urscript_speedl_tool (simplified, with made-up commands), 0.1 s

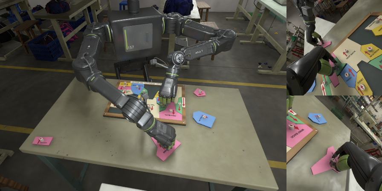R 66 584 338, 2 100 -1, 98 -2 -17, 3, tips 15 34 125, 15 60 125, 7 44 74, -10 40 66, -21 39 59. L 80 571 544, -1 100 -3, 37 3 93, 1, tips 15 -34 124, 16 -56 126, 6 -44 64, -10 -42 58, -22 -41 52. Base. Camera 608, -2 69 73, 100 3 0

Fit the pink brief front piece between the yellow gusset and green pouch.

right: speedl(in_tool([0.001, -0.002, 0.003, 0.00, 0.00, 0.00]), a=5)
right: rq_move(255)
right: set_thumb([0.000, 0.012, 0.000])
right: set_index([0.001, -0.011, 0.000])
right: set_middle([0.000, 0.000, 0.000])
right: set_ring([0.000, 0.000, 0.000])
right: set_little([0.000, 0.000, 0.000])
left: speedl(in_tool([0.000, 0.003, 0.018, 0.00, 0.00, 0.00]), a=5)
left: rq_move(254)
left: set_thumb([0.000, 0.000, 0.000])
left: set_index([0.000, 0.000, 0.000])
left: set_middle([0.000, 0.000, 0.000])
left: set_ring([0.000, 0.000, 0.000])
left: set_little([0.000, 0.000, 0.000])
set_base([0.000, 0.000, 0.00])
